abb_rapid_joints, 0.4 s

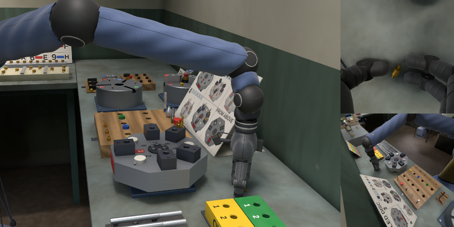R joints -33 113 5 65 -71 29 38, 583 -986 805, -1 1 -100, 77 64 0, 24, tips 0 -24 158, 15 23 160, -15 23 159. Torso joints 496. Camera -167 -1609 1356, 59 74 -33, 79 -61 3
MoveAbsJ [-33.2,112.7,5.3,64.9,-70.6,29.5,38.3], vmax, fine, tool0;
g_MoveTo 24.0;
Set_thumb [0.0,-24.0,158.2];
Set_index [15.2,22.6,159.8];
Set_middle [-15.2,22.5,159.4];
Set_torso [496.2];

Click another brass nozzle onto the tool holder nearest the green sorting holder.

MoveAbsJ [-33.1,112.7,5.3,65.0,-70.6,29.3,38.4], vmax, fine, tool0;
g_MoveTo 14.8;
Set_thumb [0.0,-19.0,158.2];
Set_index [15.2,17.6,159.8];
Set_middle [-15.2,18.5,159.4];
